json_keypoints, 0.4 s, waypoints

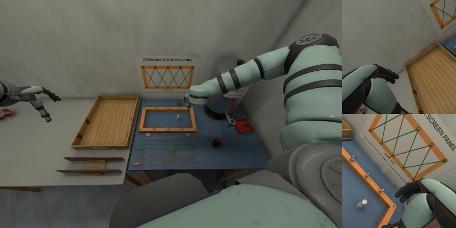R 475 -247 189, 0 0 -100, 97 -26 0, 55, tips 12 5 104, 20 73 105, 5 73 105. L 468 291 357, 0 0 -100, -100 0 0, 81, tips 13 10 103, 18 -89 104, 3 -90 105. Head -17 49. Camera 93 -23 666, 59 -20 -79, -30 -95 2
{"right": {"points": [474.7, -246.2, 309.1, 438.8, -236.8, 189.1, 510.9, -256.2, 189.2], "thumb": [12.4, 5.4, 104.3], "index": [20.5, 72.8, 105.4], "middle": [5.1, 72.6, 105.1]}, "left": {"points": [468.1, 291.1, 476.7, 418.0, 290.8, 356.6, 518.6, 290.9, 356.8], "thumb": [12.7, 10.3, 103.3], "index": [17.8, -89.0, 104.3], "middle": [3.5, -89.5, 105.2]}, "head": [-0.304, 0.854]}

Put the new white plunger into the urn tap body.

{"right": {"points": [527.3, -223.1, 217.4, 495.4, -203.6, 97.4, 559.3, -242.5, 97.5], "index": [20.4, 73.0, 105.4], "middle": [5.0, 71.9, 105.0]}, "left": {"points": [468.8, 292.0, 476.2, 418.6, 291.6, 356.2, 519.2, 291.6, 356.2]}}
